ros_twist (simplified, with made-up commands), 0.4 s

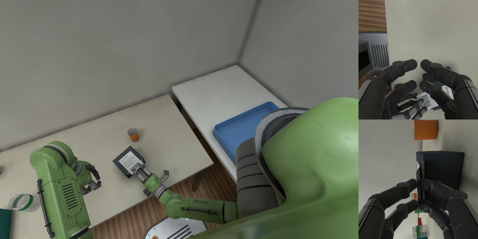R 420 20 85, 93 34 -11, -10 -3 -99, 0, tips 19 -8 147, 18 7 147, -18 7 148, -18 -7 147. L 410 190 191, 0 0 -100, 100 -1 0, 4, tips 19 10 147, 18 -10 147, -18 -10 147, -18 10 147. Base. Camera 95 -35 852, 52 -29 -81, -48 -88 0

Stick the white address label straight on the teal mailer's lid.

right_twist: {linear: {x: -0.030, y: -0.043, z: 0.141}, angular: {x: -0.01, y: 0.06, z: -0.14}}
right_gripper: {position: 0.000}
right_thumb: {thumb_x: 0.000, thumb_y: 0.031, thumb_z: -0.017}
right_index: {index_x: 0.000, index_y: -0.036, index_z: -0.022}
right_middle: {middle_x: 0.000, middle_y: -0.039, middle_z: -0.023}
right_ring: {ring_x: 0.000, ring_y: 0.040, ring_z: -0.025}
left_twist: {linear: {x: 0.000, y: 0.000, z: 0.000}, angular: {x: 0.00, y: 0.00, z: 0.00}}
left_gripper: {position: 0.004}
left_thumb: {thumb_x: 0.000, thumb_y: 0.000, thumb_z: 0.000}
left_index: {index_x: 0.000, index_y: 0.000, index_z: 0.000}
left_middle: {middle_x: 0.000, middle_y: 0.000, middle_z: 0.000}
left_ring: {ring_x: 0.000, ring_y: 0.000, ring_z: 0.000}
cmd_vel: {linear: {x: 0.000, y: 0.000}, angular: {z: 0.000}}
